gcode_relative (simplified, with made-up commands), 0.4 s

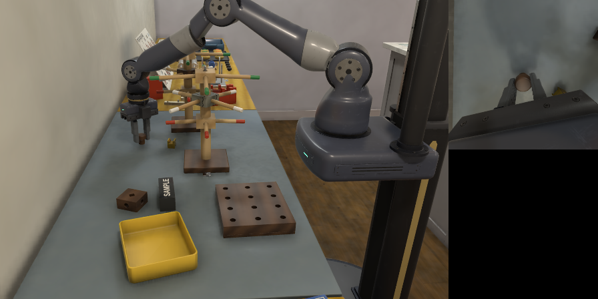R 642 -210 832, 0 0 -100, -79 -62 0, 29. Base. Camera 462 1009 1323, -7 -91 -40, -100 7 1

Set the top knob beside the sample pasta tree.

G91 G1 X-0.4 Y-0.6 Z-12.0 A0.0 B0.0 C0.0 S0.3
